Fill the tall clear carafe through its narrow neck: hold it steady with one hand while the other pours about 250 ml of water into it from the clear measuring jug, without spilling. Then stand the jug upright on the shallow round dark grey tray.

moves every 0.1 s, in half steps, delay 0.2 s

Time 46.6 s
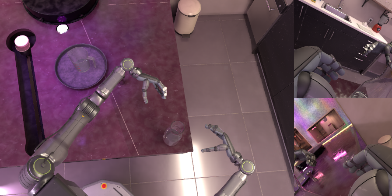C568 R596825325408531523523495597114t518487647i525624648m505624650r485626645l466623622e583817226 L530818377522545414404492472089t518498648i525391649m505391649r485390644l468392629e435812357

L583488414463510484500
L567484414463510484500
L542484427468508487500
L520486445476506489500
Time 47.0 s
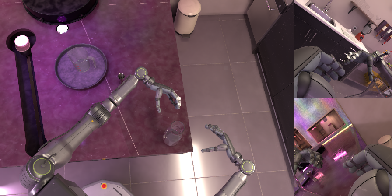C568 R596825325408531523523495597114t518487647i525624648m505624650r485626645l466623622e583818226 L547816362520524405402497479089t518498648i525391649m505391649r485390644l468392629e450812350

L503490470485502494500
hold
hold
hold
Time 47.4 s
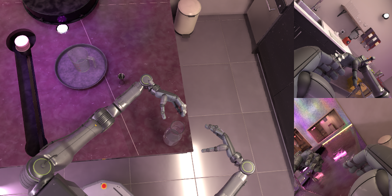C568 R596825325408531523523495597114t518487647i525624648m505624650r485626645l466623622e583818226 L552814353517510402401500483089t518498648i525391649m505391649r485390644l468392629e455815344

hold
hold
hold
L494498499
